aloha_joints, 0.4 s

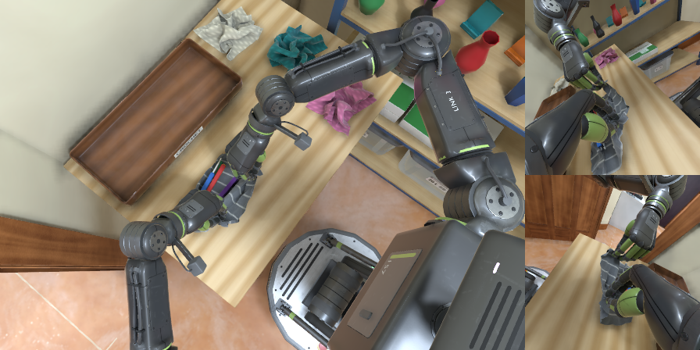R joints 94 42 -99 100 116 -53 -27, 438 -75 102, -17 2 -99, 21 98 -2, 0, tips 14 43 123, 21 54 125, 4 52 125, -13 49 122, -28 50 110. L joints 64 34 -58 93 101 -81 -34, 439 65 102, -18 -4 -98, 0 100 -4, 0, tips 16 -44 122, 21 -57 125, 4 -55 124, -13 -52 122, -27 -54 110. Torso joints 380. Base. Camera 295 96 933, 14 -21 -97, -81 -59 1
[1.125, 0.595, -1.016, 1.626, 1.755, -1.407, -0.601, 0.00, 0.016, -0.044, 0.122, 0.021, -0.057, 0.125, 0.004, -0.055, 0.124, -0.013, -0.052, 0.122, -0.027, -0.054, 0.110, 1.639, 0.739, -1.735, 1.750, 2.020, -0.923, -0.464, 0.00, 0.014, 0.043, 0.123, 0.021, 0.054, 0.125, 0.004, 0.052, 0.125, -0.013, 0.049, 0.122, -0.028, 0.050, 0.110, 0.380, 0.000, 0.000, 0.000]

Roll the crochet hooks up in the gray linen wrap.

[1.125, 0.595, -1.016, 1.627, 1.755, -1.407, -0.601, 0.00, 0.017, -0.051, 0.120, 0.020, -0.049, 0.122, 0.004, -0.053, 0.123, -0.013, -0.052, 0.122, -0.027, -0.054, 0.110, 1.639, 0.739, -1.735, 1.750, 2.020, -0.923, -0.463, 0.00, 0.016, 0.045, 0.122, 0.021, 0.050, 0.124, 0.004, 0.052, 0.125, -0.013, 0.049, 0.122, -0.028, 0.050, 0.110, 0.380, 0.000, 0.000, 0.000]
